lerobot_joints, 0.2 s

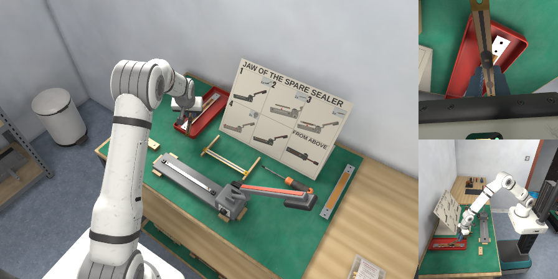R joints -22 48 90 3 21 -8, 682 260 82, 31 15 -94, -45 89 -1, 17. Torso joints 532. Base. Camera 31 -288 978, 51 36 -78, 55 -84 -3
{"j1.pos": -22.3, "j2.pos": 47.9, "j3.pos": 90.5, "j4.pos": 3.2, "j5.pos": 21.4, "j6.pos": -7.6, "grip.pos": 15, "t1.pos": 532.4, "forward.pos": 0.0, "left.pos": 0.0, "turn_left.pos": 0.0}

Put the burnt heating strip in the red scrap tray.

{"j1.pos": -22.0, "j2.pos": 53.4, "j3.pos": 79.7, "j4.pos": -10.5, "j5.pos": 26.8, "j6.pos": 20.5, "grip.pos": 10, "t1.pos": 532.3, "forward.pos": 0.0, "left.pos": 0.0, "turn_left.pos": 0.0}
